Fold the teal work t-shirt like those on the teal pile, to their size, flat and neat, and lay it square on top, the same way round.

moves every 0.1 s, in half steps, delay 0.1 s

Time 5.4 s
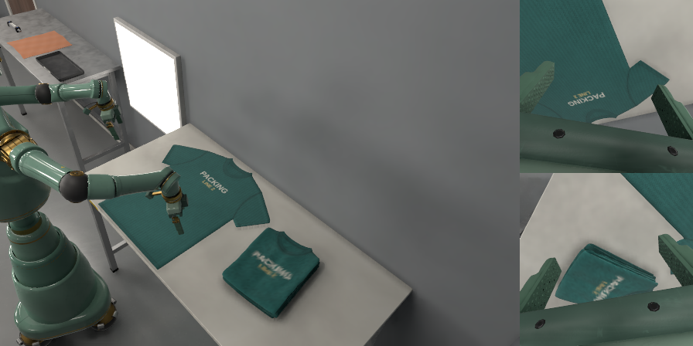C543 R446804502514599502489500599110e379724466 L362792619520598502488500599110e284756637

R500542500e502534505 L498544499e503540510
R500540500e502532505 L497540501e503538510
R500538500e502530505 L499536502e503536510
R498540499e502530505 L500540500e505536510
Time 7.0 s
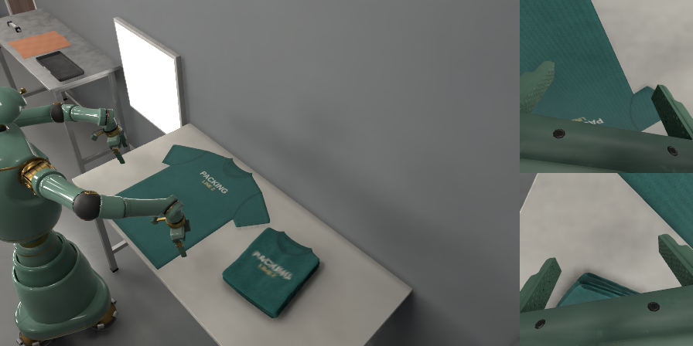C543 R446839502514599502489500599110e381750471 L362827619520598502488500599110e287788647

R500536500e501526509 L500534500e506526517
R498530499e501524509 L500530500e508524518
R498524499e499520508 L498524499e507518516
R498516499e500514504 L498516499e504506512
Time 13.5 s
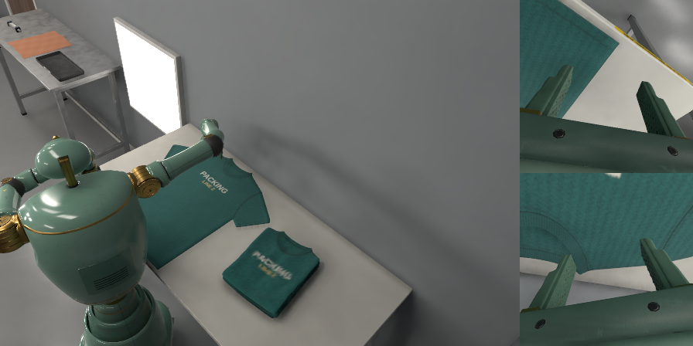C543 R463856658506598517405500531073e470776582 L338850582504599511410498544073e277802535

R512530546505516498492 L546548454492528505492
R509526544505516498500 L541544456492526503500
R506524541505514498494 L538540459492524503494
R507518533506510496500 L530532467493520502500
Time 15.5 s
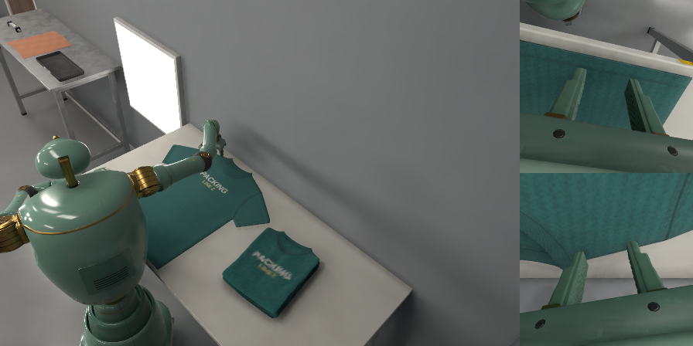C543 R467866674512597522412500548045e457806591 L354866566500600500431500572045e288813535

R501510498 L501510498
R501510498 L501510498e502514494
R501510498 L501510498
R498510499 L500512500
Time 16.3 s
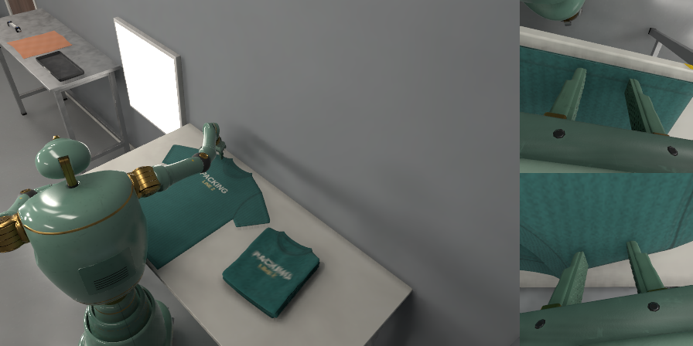C543 R467871675512597522412500548045e455808591 L354871566500600500431500572045e289816534

R501510498 L500510500
hold
hold
R500500500
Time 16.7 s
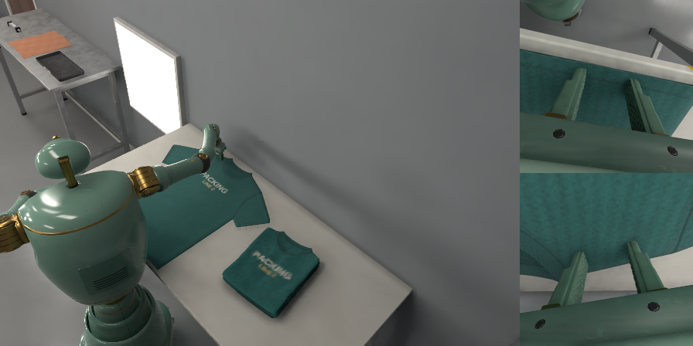C543 R467873674512597522412500548045e454808591 L354873566500600500431500572045e289817534

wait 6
R499502502
R499504502 L500504500
hold
hold
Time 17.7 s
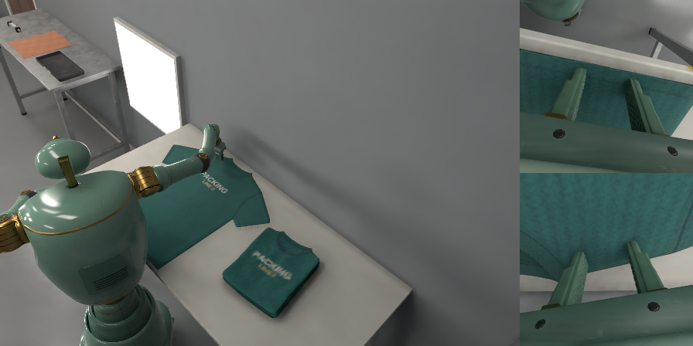C543 R467873675512597522412500548045e454808592 L354873566500600500431500572045e289817534

R500504500 L500504500
hold
R500506500
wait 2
R500504500499500502495 L500504500500500500495
R500506500
R500506500500500500500
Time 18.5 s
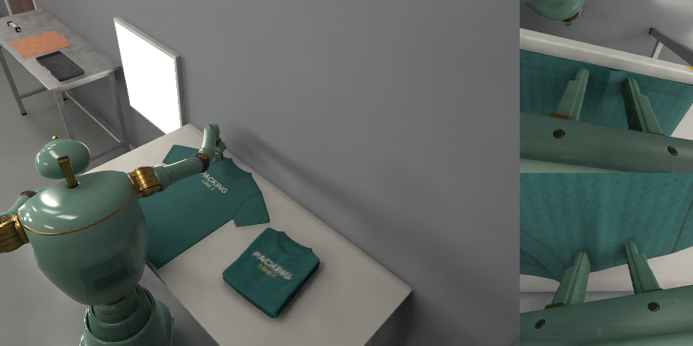C543 R467873675512597521412500548040e454809592 L354873566500600500431500572040e289818533

L500506500
R500504500500500500495 L500506500500500500495
R500506500 L500504500
hold
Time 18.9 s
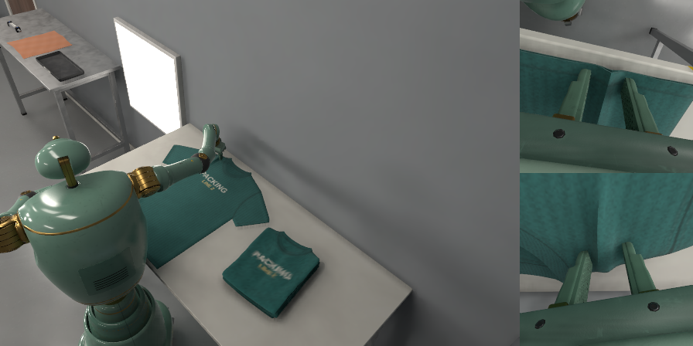C543 R467873675512597522412500548035e454809592 L354873566501600500431501572035e289818533

hold
R502506501500500500494 L500504500501500503494
hold
L498504499500500500500
R500504500
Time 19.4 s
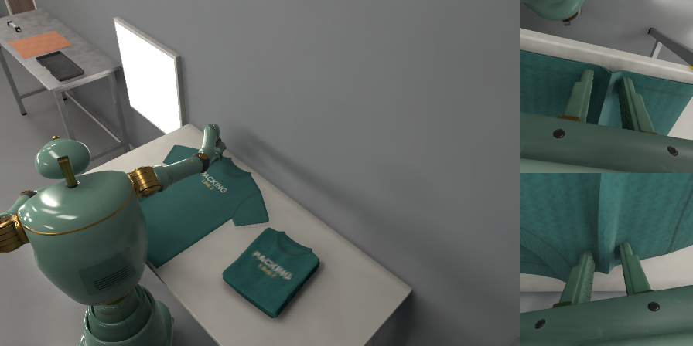C543 R467873675512597522412500548029e454809592 L354873566500600500431500572030e289817534

R500506500500500500495 L500506500500500500495
hold
hold
L500504500
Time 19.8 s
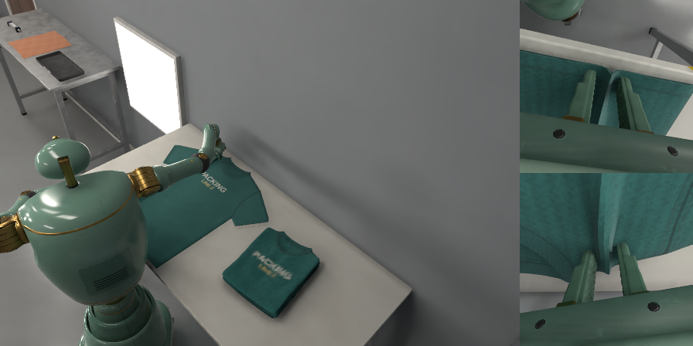C543 R467873675512597522412500548025e454809592 L354873566500600500431500572025e289818533

R502504501500500500495 L500504500500500500495
R502506501
hold
hold
R500504500500500500494 L499506502500500500494
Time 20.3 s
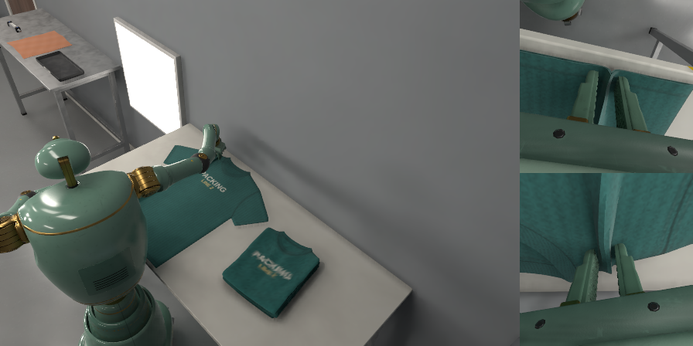C543 R467873675512597522412500548020e454809592 L354873566500600500431500572020e289818533

R500506500
hold
L498504499
R502506501500500500495 L500504500499500502495
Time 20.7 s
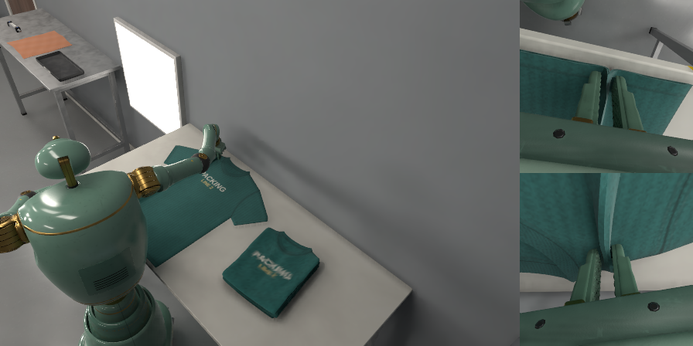C543 R467873675512597522412500548014e454809592 L354873566500600500431500572014e289818533

hold
L500506500
hold
R500506500500500500497 L500504500500500500497
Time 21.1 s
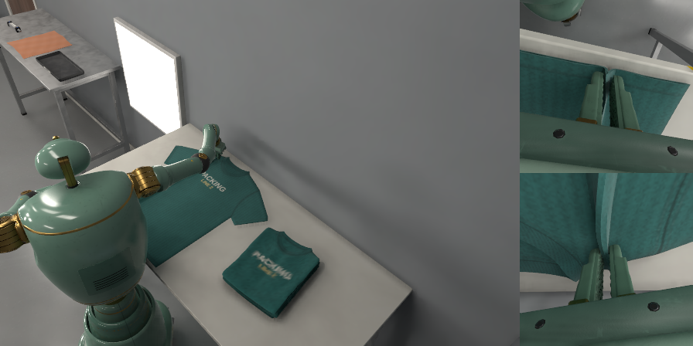C543 R467873675512597522412500548009e454809592 L354873566500600500431500572009e289817534

hold
hold
hold
hold
L500506500
hold
hold
L500504500
hold
hold
hold
L500506500
hold
hold
L500504500
hold
hold
hold
L500506500
hold
hold
L500504500
hold
hold
hold
L500506500
hold
hold
L500504500
hold
hold
hold
L500506500
hold
hold
L500504500
hold
hold
hold
L500506500
hold
hold
L500504500
hold
hold
hold
L500506500
hold
hold
L500504500
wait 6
R503504499
R503500499 L500500500
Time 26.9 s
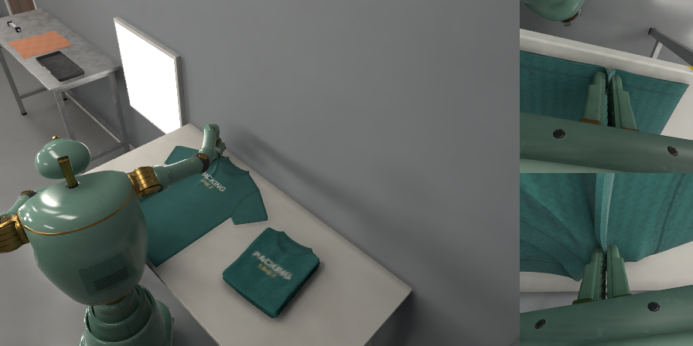C543 R467873675512597522412500548004e454809592 L354873566500600500431500572005e289817534

R502494501 L500494500
R500482500 L500482500
R500468500 L498470499
R501456498 L499458497
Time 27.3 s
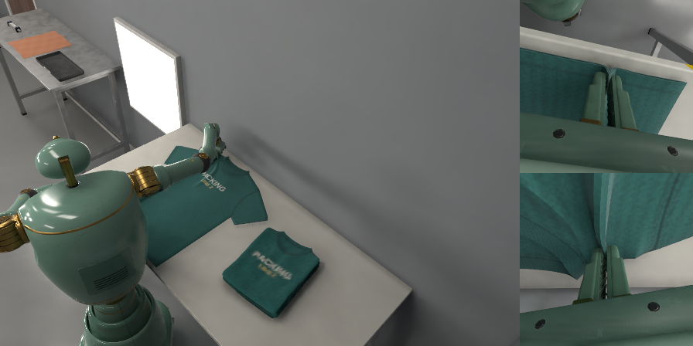C543 R467870675512597522412500548004e455808591 L354870566500600500431500572005e289816534

R503448499 L501450498
R501442498 L500440500
R501434498 L500434500
R500428500 L501430498
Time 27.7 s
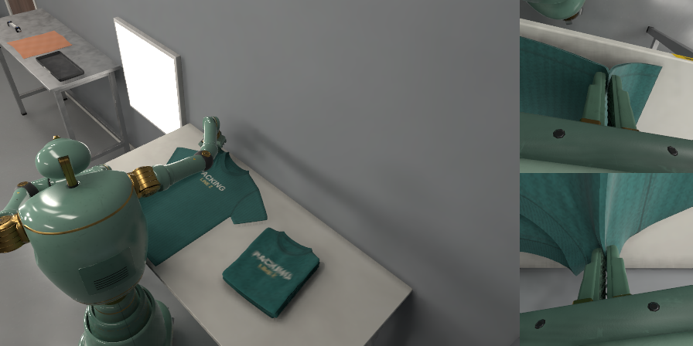C543 R467860675512597522412500548004e458804590 L354860566500600500431500572005e288809537

R500426500 L501428498e496452511
R500426500 L501426498500500500500
R501426498 L498426499
R501428498 L498428499
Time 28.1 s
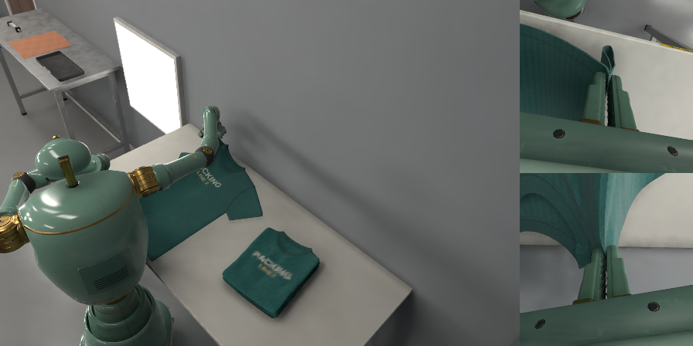C543 R467844675512597522412500548004e460798591 L354845566500600500431500572005e287798540

R501430498 L501432498
R501438498 L501438498e500456504
R500446500 L501446498
R500454500 L501454498
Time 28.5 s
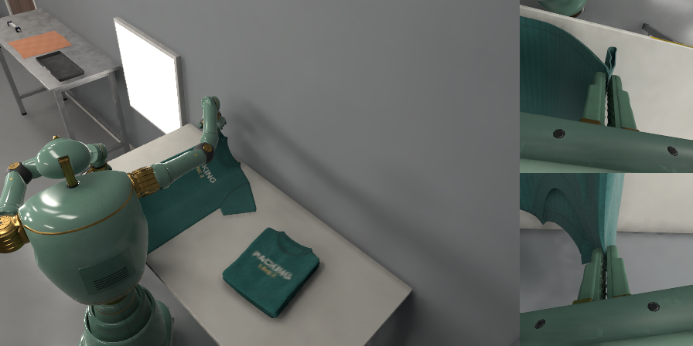C543 R467831675512597522412500548004e459794592 L354831566500600500431500572005e286786541

R500462500 L500462500
R501474498 L499474497
R499484497 L499484497
hold
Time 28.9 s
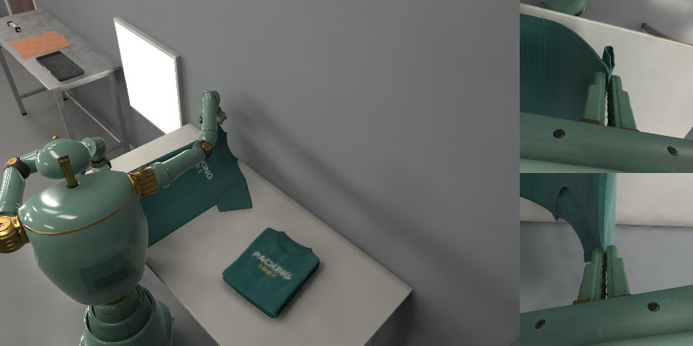C543 R467824675512597522412500548004e457792594 L354824566500600500431500572005e287780541

R500496500
hold
hold
hold
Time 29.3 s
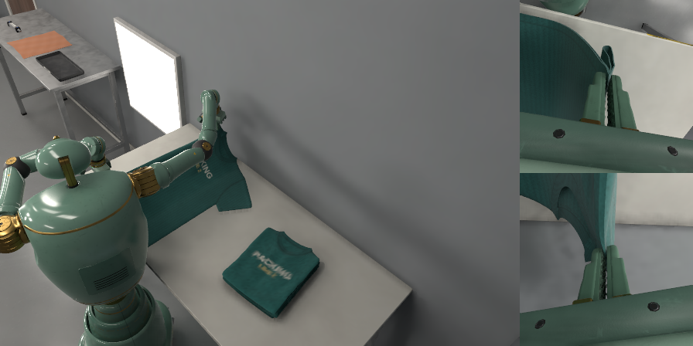C543 R467823675512597522412500548004e457792594 L354824566500600500431500572005e287779541

L500498500
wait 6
R501496498 L499498497
R501490498e498492499 L499492497e498480495
R501482498e497482501 L501482498e498458493
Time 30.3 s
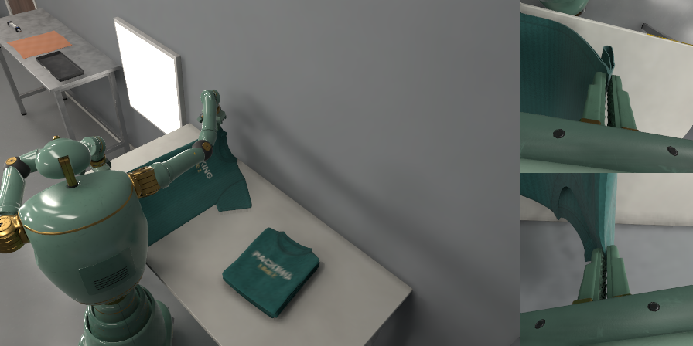C543 R467823675512597522412500548004e457792594 L354823566500600500431500572005e287779541

R501474498e496474500 L501474498e500446489
R501468498e496470500 L501470496e501444487
R501460498e494464500 L499460497e503438486
R499454497e491460501 L499454497e504434484
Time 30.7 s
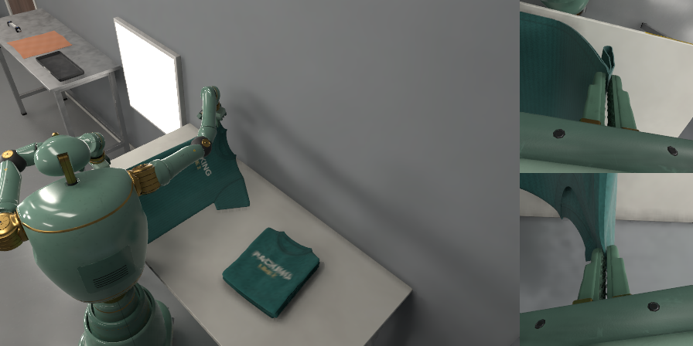C543 R467817675512597522412500548004e456787594 L354818566500600500431500572005e287769539

R499448497e491454501 L499448497e504430484
R501448498e490454503 L501448498e506434485
R500454500e491456501 L500454500e505444487
R500458500e491458501 L500458500e504450489
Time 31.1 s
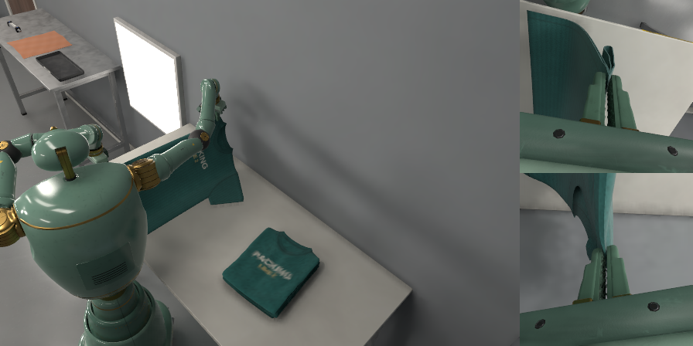C543 R467807675512597522412500548004e454778594 L354807566500600500431500572005e288755536

R500460500e494458500 L499460497e504452489
R501460498e494460500 L499460497e504454489
R501458498e494458500 L499460497e504452489
R500458500e492456499 L501460498e504452491
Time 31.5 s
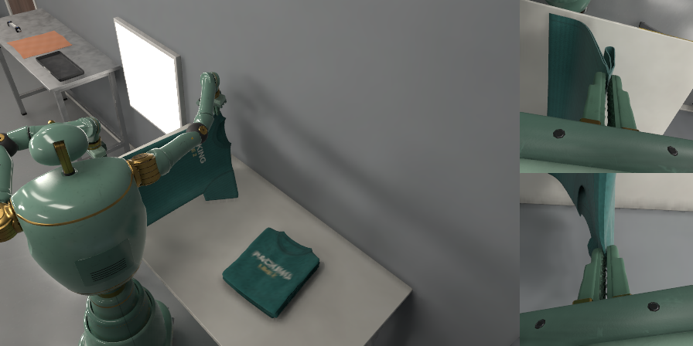C543 R467799675512597522412500548004e453769594 L354799566500600500431500572005e289745534

R498460499e492456499 L501460498e505454491
R498456499e494454500 L500456500e505452491
R501456498e494456500 L498456499e504452491
R501458498e494456500 L499458497e504454491
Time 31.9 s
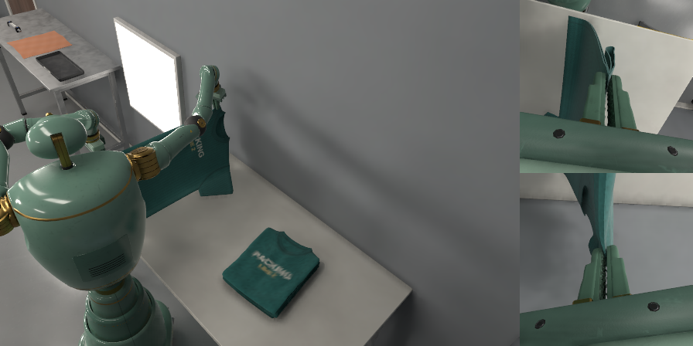C543 R467790675512597522412500548004e451760594 L354791566500600500431500572005e290735532

R498456499e494452500 L499456497e505452491
R500454500e494450500 L501456498e505452491
R501460498e494456500 L500460500e505456493
R500458500e494454500 L500458500e505454493
